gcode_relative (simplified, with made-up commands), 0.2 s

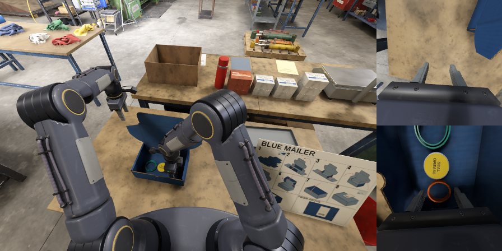R 365 70 20, 0 0 -100, 98 -18 0, 69. L 591 326 180, 0 0 -100, -100 1 0, 50. Base. Head 0 50. Camera 50 2 737, 64 0 -77, 0 -100 0

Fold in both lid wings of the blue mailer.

T1 G91 G1 X1.2 Y-0.5 Z34.7
